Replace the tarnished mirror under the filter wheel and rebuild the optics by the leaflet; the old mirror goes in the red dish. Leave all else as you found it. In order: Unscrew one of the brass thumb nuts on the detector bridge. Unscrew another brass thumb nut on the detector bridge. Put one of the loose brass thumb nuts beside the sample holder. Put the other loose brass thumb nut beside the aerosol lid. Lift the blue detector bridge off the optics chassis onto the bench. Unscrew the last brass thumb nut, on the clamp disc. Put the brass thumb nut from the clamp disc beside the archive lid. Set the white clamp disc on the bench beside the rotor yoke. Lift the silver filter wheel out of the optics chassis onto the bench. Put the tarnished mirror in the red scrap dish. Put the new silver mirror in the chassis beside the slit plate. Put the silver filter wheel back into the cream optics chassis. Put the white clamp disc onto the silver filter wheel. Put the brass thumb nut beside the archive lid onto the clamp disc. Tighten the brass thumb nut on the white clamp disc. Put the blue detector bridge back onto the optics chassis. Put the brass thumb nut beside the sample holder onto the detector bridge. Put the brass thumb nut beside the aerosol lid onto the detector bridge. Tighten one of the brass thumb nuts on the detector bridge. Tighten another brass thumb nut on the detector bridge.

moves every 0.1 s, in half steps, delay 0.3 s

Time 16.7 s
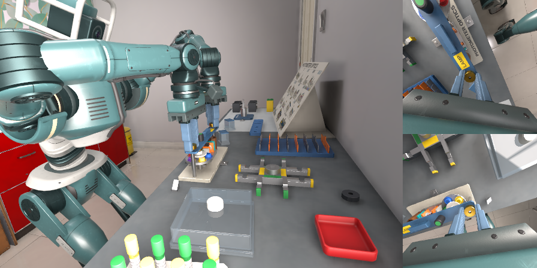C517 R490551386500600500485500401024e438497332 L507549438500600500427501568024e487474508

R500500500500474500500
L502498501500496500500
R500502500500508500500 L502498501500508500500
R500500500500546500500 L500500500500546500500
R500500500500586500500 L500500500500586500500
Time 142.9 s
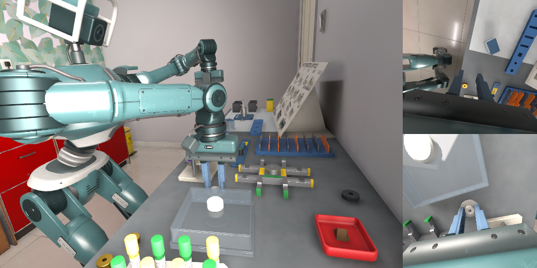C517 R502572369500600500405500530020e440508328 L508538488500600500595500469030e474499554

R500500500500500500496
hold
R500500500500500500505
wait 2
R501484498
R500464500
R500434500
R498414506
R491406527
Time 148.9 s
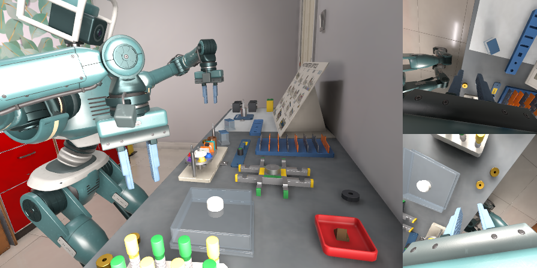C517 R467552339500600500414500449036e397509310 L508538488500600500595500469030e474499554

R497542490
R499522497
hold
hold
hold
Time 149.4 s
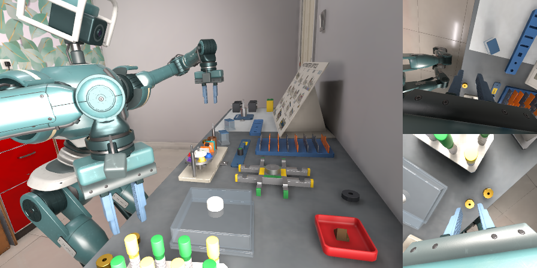C517 R463565331500600500419500442036e392513309 L508538488500600500595500469030e474499554

R502508501
R504518501501500498500e502498501
R504528501e502498501
R502528501
R502524501
R500518500
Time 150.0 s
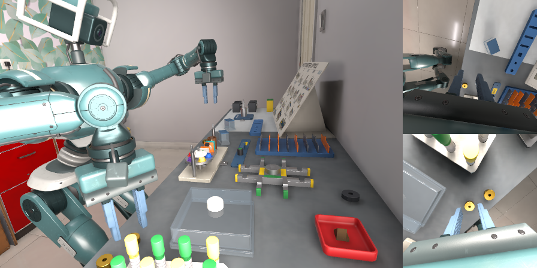C517 R464568332500600500419500442036e392513309 L508538488500600500595500469030e474499554

R500510500
R500504500
hold
R500500500500498500464
hold
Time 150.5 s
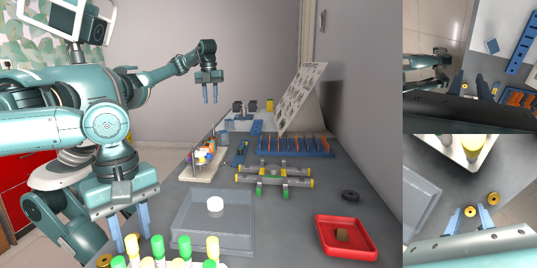C517 R464573332501600500419500442036e392514309 L508538488500600500595500469030e474499554

hold
hold
hold
hold
hold
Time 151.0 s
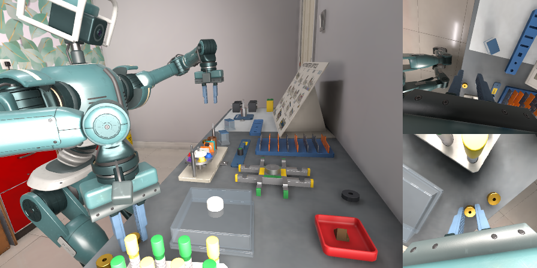C517 R464573332500600500419500441024e392514309 L508538488500600500595500469030e474499554

hold
R500484500
R500466500
R501442503
R501424507
R508420523
R517428539499496502500
R523450550499474502500
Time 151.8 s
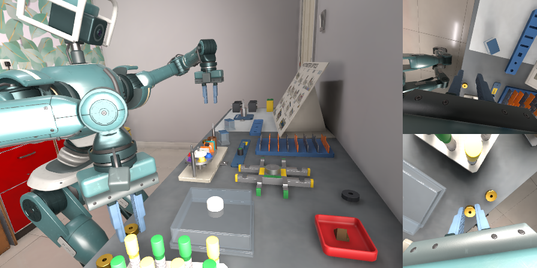C517 R464562332501600500419501441024e392512310 L508538488500600500595500469030e474499554

R527468561500448500500e552474510
R534482576500438500500
R539490589500440500500
R545494598500440500500
R545494598500442500500
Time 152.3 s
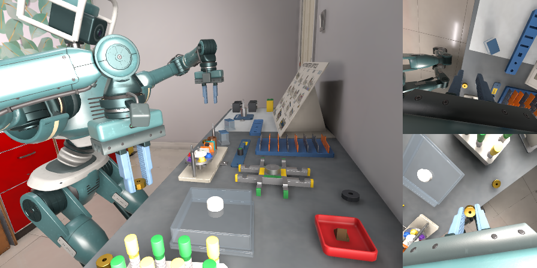C517 R470549344500600500436500423024e405505312 L508538488500600500595500469030e474499554

R545494598500442500500
R543494597500442500500e583484546
R543494595501442498500e582484555
R543492595501442498500e577486559
R541494592500446500500
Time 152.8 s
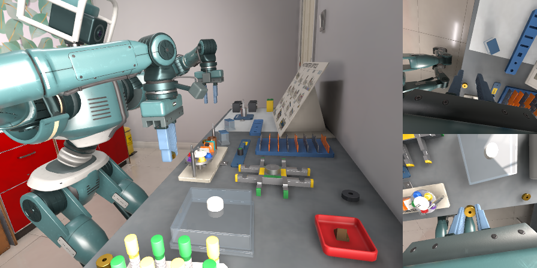C517 R482548370500600500486499401024e429501322 L508538488500600500595500469030e474499554

R536494581500452500500
R529496561501462498500
R518496540501476498500
R510498519502488501500
hold
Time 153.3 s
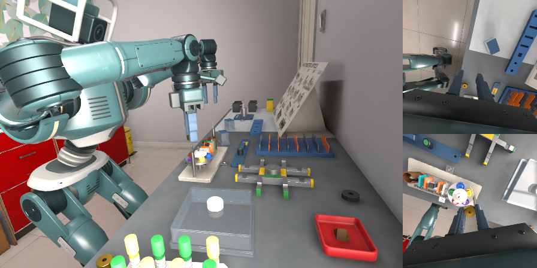C517 R493546394500600499535500406024e447499337 L508538488500600500595500469030e474499554

hold
hold
hold
R498502499499490497500
R497504501499480497500
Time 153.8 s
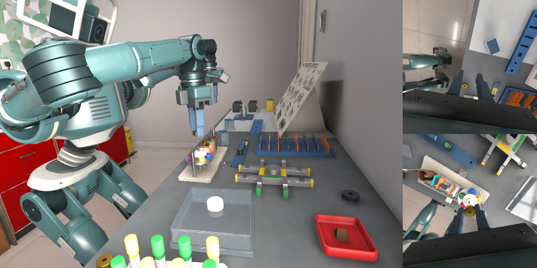C517 R495546397500600500542500409024e449500339 L508538488500600500595500469030e474499554

R497506501500476500500
R497510501500478500500
R497522501500486500500
R500530500
R500528500
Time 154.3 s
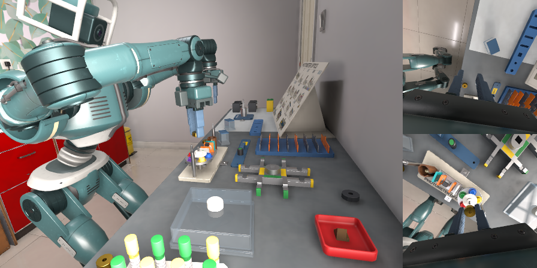C517 R494547398501600500556500417024e449501338 L508538488500600500595500469030e474499554

R500520500
R500514500
R500514500
R500514500
R500514500
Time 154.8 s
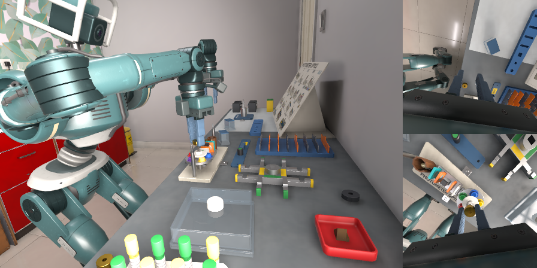C517 R494553398501600500558500418024e449504338 L508538488500600500595500469030e474499554

R500510500
R498504499
hold
hold
R498502499499542502500e499490502
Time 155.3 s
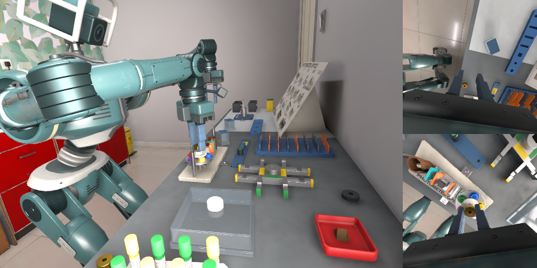C517 R494556398501600500557500418024e449505338 L508538488500600500595500469030e474499554

R498502499499588502500
R498502499500606500500
R497502501502608501500
R497502501502610501500
R497502501502608501500
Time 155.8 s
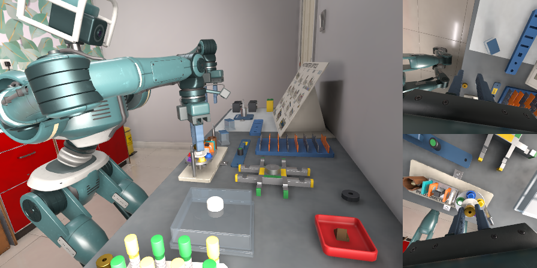C517 R494556398501600500501500400024e449503338 L508538488500600500595500469030e474499554

R499502502502608501500e497484501
R499502502502610501500
R499502502502608501500
R499502502503608499500
R499502502503608499500
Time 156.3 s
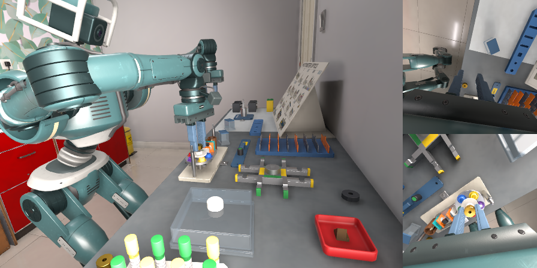C517 R494556397500600499417500445024e448500338 L508538488500600500595500469030e474499554

R499502502503610499500
R501502503503608499500e496486500
R501502503503608499500
R502502501503608499500
R502502501503608499500
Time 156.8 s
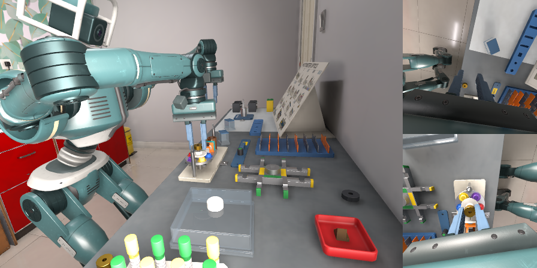C517 R494556397500600499408500540024e448498339 L508538488500600500595500469030e474499554

R502502501502608501500
R502502501500608500500e498480506
R502500501500608500500
R500500500502610501500
R500498500501610498500
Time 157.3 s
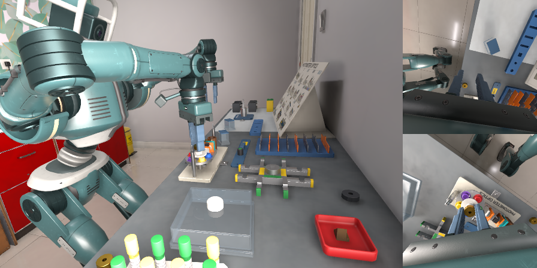C517 R494556398500600500483501598024e447494339 L508538488500600500595500469030e474499554

R501498498500608500500
R500498500502608501500
R500496500500608500500e493476506
R501496498500608500500
R501496498500608500500
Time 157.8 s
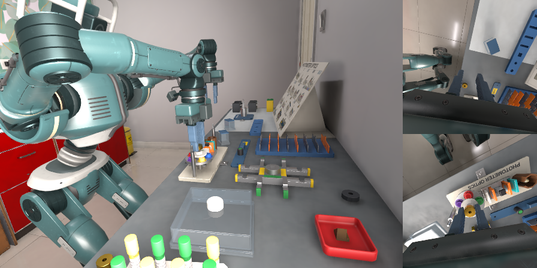C517 R494556398500600500566500575024e446490340 L508538488500600500595500469030e474499554

R498494499500610500500
R498494499500602500500
R498494499500564500500
R498494499500524500500
hold
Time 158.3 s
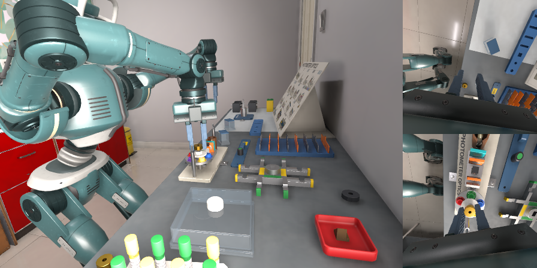C517 R494556398500600500598500481024e445484343 L508538488500600500595500469030e474499554

hold
R498494499500500500510
R498494499500500500509
hold
hold
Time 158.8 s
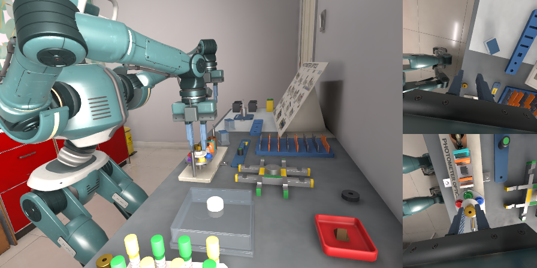C517 R494556398500600500597500476026e445484343 L508538488500600500595500469030e474499554

R500500500500474500500
R500500500500432500500e501508496
R500502500500402500500
R500502500500392500500
R501502498500390500500
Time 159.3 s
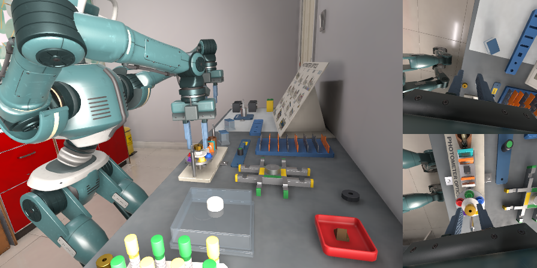C517 R494555398500600500600500498033e445484343 L508538488500600500595500469030e474499554

R500500500500390500500
R500500500501392498500
R500502500501392498500e502514494
R500502500498390499500
R502500501498390499500
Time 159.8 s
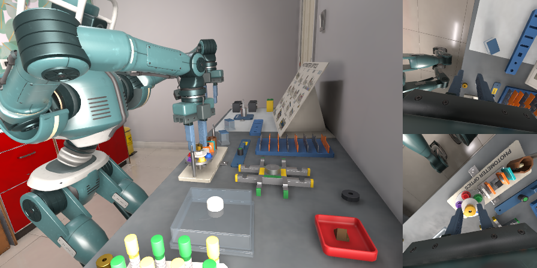C517 R494555398500600500547499588033e446490340 L508538488500600500595500469030e474499554

R502500501500390500500
R500502500500390500500
R500502500500390500500
R500502500500390500500e503510499
R500500500500392500500
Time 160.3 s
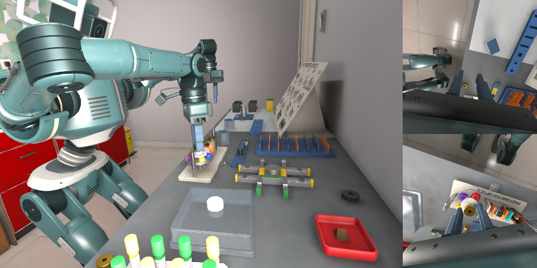C517 R494556398500600500450500587033e447495339 L508538488500600500595500469030e474499554

R500500500500390500500
R500502500500390500500
R500502500499390497500
R500500500499390497500e501508498
R500498500500392500500
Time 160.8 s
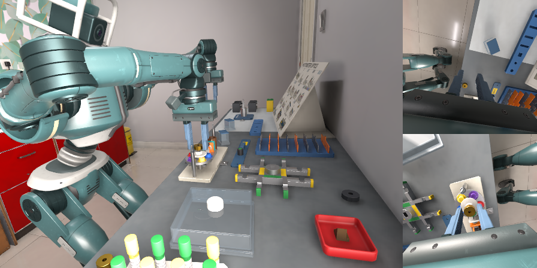C517 R494556398500600500401500514033e448499338 L508538488500600500595500469030e474499554

R500500500500390500500
R500502500500390500500
R500500500498390499500
R500498500498392499500e502506501
R500500500500390500500
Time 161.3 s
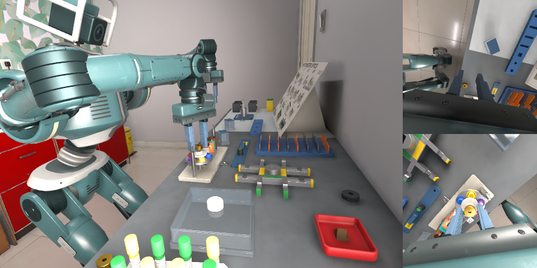C517 R494556398501600500443501418033e448502338 L508538488500600500595500469030e474499554

R500500500500390500500
R500500500498414499500
R500500500498458499500
R500500500500488500500
hold
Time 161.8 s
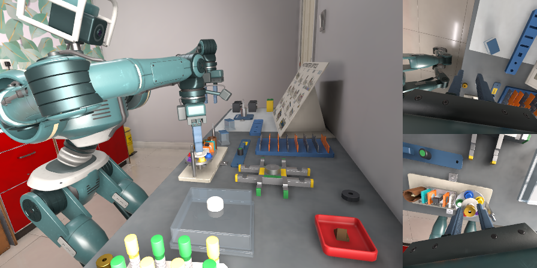C517 R494556398501600500527500404033e449505337 L508538488500600500595500469030e474499554

hold
R500500500500502500467
hold
hold
R500500500
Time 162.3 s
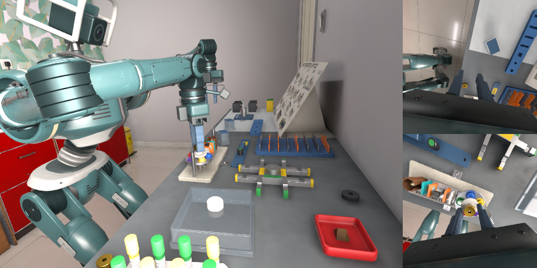C517 R494556398500600500528500404025e449505337 L508538488500600500595500469030e474499554

R500500500500506500500
R500500500500544500500e499488502
R500500500500586500500
R500500500500606500500
R500500500502610501500
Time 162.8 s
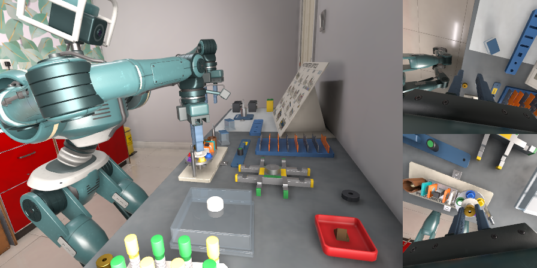C517 R494556398501600500516500401024e449504338 L508538488500600500595500469030e474499554

R500500500502610501500
R500500500502608501500e497486501
R500500500502608501500
R500500500502610501500
R500500500502610501500
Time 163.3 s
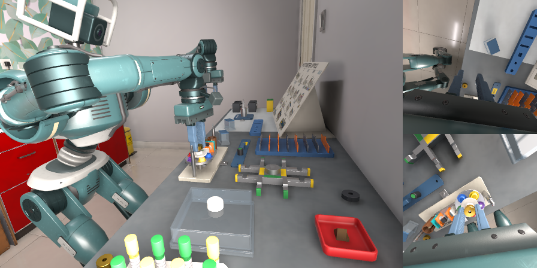C517 R494556398500600500426500433024e448501338 L508538488500600500595500469030e474499554

R500500500500610500500
R500500500500610500500
R500500500500610500500e497482503
R500500500500610500500
R500500500500610500500
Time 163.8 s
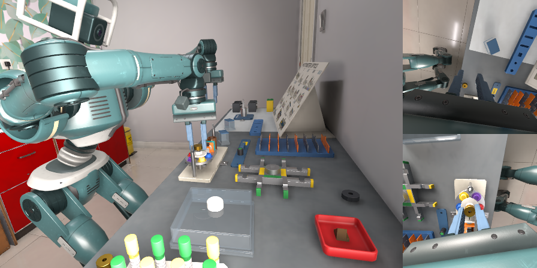C517 R494556398500600500407500536024e448499338 L508538488500600500595500469030e474499554

R500500500500608500500
R500500500502610501500
R500500500502610501500e495482502
R500502500500610500500
R500502500500610500500
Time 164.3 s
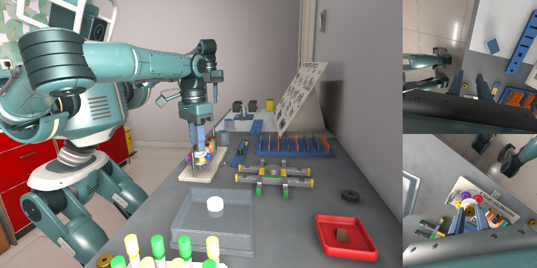C517 R494556398500600500481500598024e447495339 L508538488500600500595500469030e474499554

R500502500502608501500
R500502500500610500500
R500502500500610500500e495478507
R500502500502610501500
R500502500500608500500
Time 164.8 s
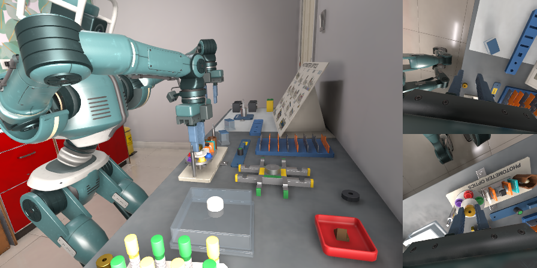C517 R494556398500600500565500576024e447490340 L508538488500600500595500469030e474499554

R500502500500610500500
R500502500500602500500
R500502500500564500500
R500502500500524500500
hold
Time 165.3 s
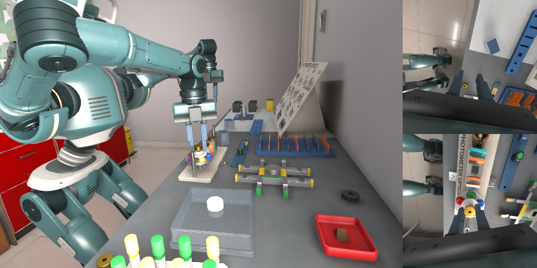C517 R494556398500600500599500487024e446485343 L508538488500600500595500469030e474499554

hold
R500502500500500500510
R500502500500498500509
hold
hold
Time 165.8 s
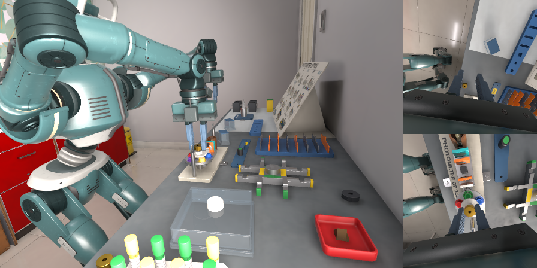C517 R494556398500600500597500476031e445484343 L508538488500600500595500469030e474499554

R500498500500494500500
R500498500500456500500
R500500500501414498500
R500500500501394498500e501516492
R500500500500390500500
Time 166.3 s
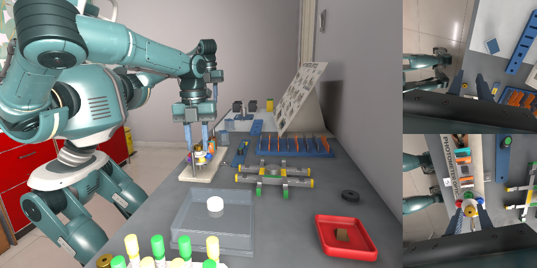C517 R494556398500600500599500489033e446485342 L508538488500600500595500469030e474499554

R500500500500390500500
R500500500498390499500
R500500500498390499500
R500500500500390500500e503512497
R500500500500392500500
